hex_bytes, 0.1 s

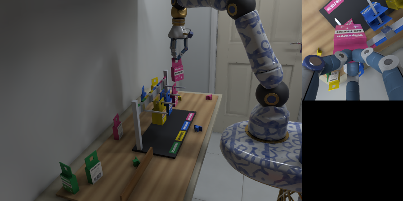R 103 316 1160, -8 100 -5, -100 -8 -3, 1, tips 0 -7 146, 6 3 146, -9 6 147. Base. Camera 673, -3 42 91, 100 7 0

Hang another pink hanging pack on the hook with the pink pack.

86970B8D08198216E9FFF800800800800800800800800800800800800
